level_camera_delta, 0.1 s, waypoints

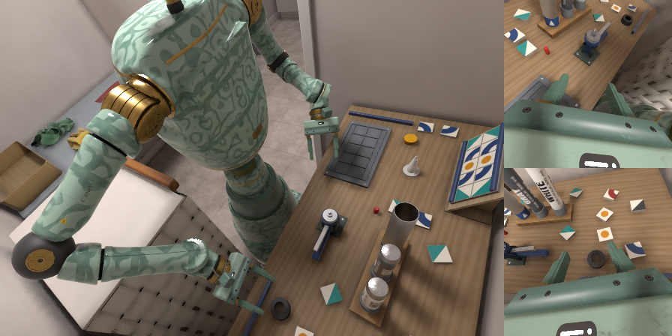R -161 699 134, 68 66 -31, -40 -1 -91, 71. L 60 695 549, -7 66 -75, -100 0 9, 70. Base. Camera 843, -21 77 60, 96 27 0

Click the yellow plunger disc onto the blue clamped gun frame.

R500501501500500500500 L531509513500499500500 B500499500
